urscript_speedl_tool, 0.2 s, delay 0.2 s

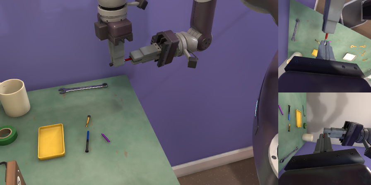R -8 404 664, -86 0 -51, 15 -95 -26, 5. L -55 397 637, 3 100 2, 51 0 -86, 5. Camera 614, 0 62 78, 100 -1 0

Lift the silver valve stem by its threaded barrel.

speedl(in_tool([-0.003, 0.000, -0.002, 0.00, 0.01, 2.13]), a=5) # right
rq_move(255) # right
speedl(in_tool([0.000, 0.000, 0.000, 0.00, 0.00, 0.00]), a=5) # left
rq_move(255) # left
